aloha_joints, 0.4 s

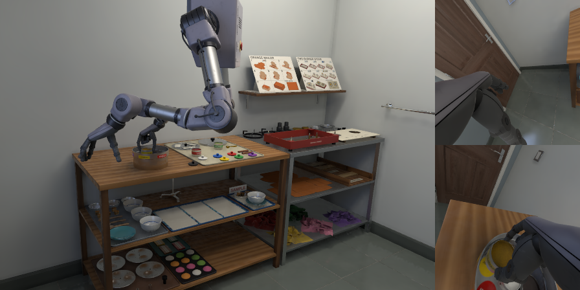R joints -13 2 100 11 -50 -4, 403 -258 108, 0 10 -99, 100 5 1, 35, tips 15 12 124, 23 78 126, 5 45 63, -12 42 56, -28 40 51. L joints -26 25 126 13 -62 16, 353 346 232, 0 0 -100, -100 0 0, 96, tips 15 12 123, 26 -105 124, 5 -106 125, -16 -106 122, -40 -102 103. Torso joints 695. Base. Camera -212 1495 593, 13 -96 -24, -99 -14 3
[-0.447, 0.430, 2.202, 0.218, -1.081, 0.282, 1.00, 0.015, 0.012, 0.123, 0.026, -0.105, 0.124, 0.005, -0.106, 0.125, -0.016, -0.106, 0.122, -0.040, -0.102, 0.103, -0.228, 0.043, 1.744, 0.184, -0.868, -0.064, 0.36, 0.015, 0.012, 0.124, 0.023, 0.078, 0.126, 0.005, 0.045, 0.063, -0.012, 0.042, 0.056, -0.028, 0.040, 0.051, 0.695, 0.000, 0.000, 0.000]

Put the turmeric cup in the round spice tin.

[-0.447, 0.429, 2.201, 0.219, -1.081, 0.282, 1.00, 0.015, 0.012, 0.123, 0.026, -0.105, 0.124, 0.005, -0.106, 0.125, -0.016, -0.106, 0.122, -0.040, -0.102, 0.103, -0.208, 0.033, 1.635, 0.190, -0.779, -0.089, 0.21, 0.017, 0.027, 0.122, 0.022, 0.064, 0.123, 0.005, 0.045, 0.063, -0.012, 0.042, 0.056, -0.027, 0.039, 0.052, 0.695, 0.000, 0.000, 0.000]
